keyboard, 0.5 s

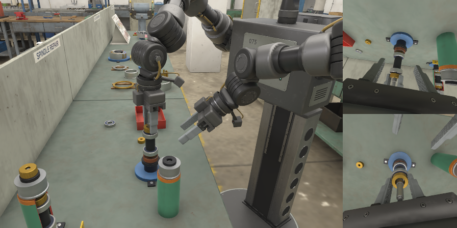R -55 365 661, 0 100 0, 45 0 -89, 37. L 45 379 651, -70 71 7, -10 0 -99, 70. Base. Camera 1353, 1 44 90, 100 -2 0

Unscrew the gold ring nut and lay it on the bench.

R> w1 q2 z13
